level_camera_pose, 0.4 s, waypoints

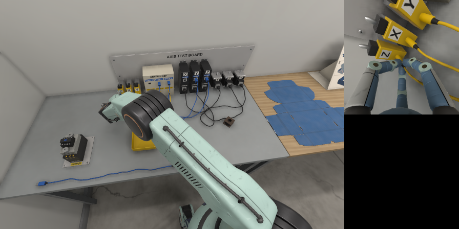R -305 643 596, -13 53 84, 7 85 -53, 2, tips 0 -8 143, 7 7 146, -8 6 146. Base. Head -8 54. Camera 1542, 0 81 59, 100 0 0
R424661399487553584507585447002t500500500i500500500m500500500 B500500500 E500500

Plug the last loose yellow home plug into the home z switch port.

R423662401487553584507585447011t500508495i484488486m517488486
